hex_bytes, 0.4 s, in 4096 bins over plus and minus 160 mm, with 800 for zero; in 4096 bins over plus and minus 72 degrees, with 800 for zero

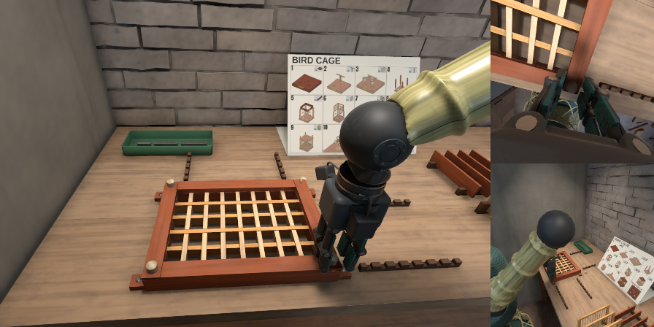R 171 389 300, 0 100 0, 100 0 8, 32. Camera 450, 2 57 82, 100 -4 0

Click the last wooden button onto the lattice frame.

8408067A9800800800B69
